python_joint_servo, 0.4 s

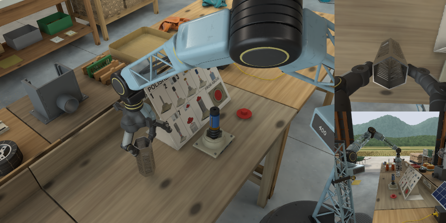R joints -13 52 -49 97 47 54 87, 722 -238 176, 0 0 -100, -78 -63 0, 51, tips 0 -39 176, 30 111 168, 0 36 178, -30 111 168. Torso joints 577. Base. Camera 698 495 927, -8 -76 -64, -98 18 -9
arm.servo_j([-0.225, 0.908, -0.848, 1.686, 0.821, 0.942, 1.514])
arm.gripper.move(0.051)
arm.move_thumb(0.000, -0.039, 0.176)
arm.move_index(0.030, 0.111, 0.168)
arm.move_middle(0.000, 0.036, 0.178)
arm.move_ring(-0.030, 0.111, 0.168)
torso.move(0.577)
base.move(0.000, 0.000, 0.000)

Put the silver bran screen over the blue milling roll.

arm.servo_j([-0.261, 0.756, -0.948, 1.823, 0.742, 0.969, 1.449])
arm.gripper.move(0.036)
arm.move_thumb(0.000, -0.014, 0.169)
arm.move_index(0.030, 0.098, 0.176)
arm.move_middle(0.000, -0.001, 0.165)
arm.move_ring(-0.030, 0.098, 0.176)
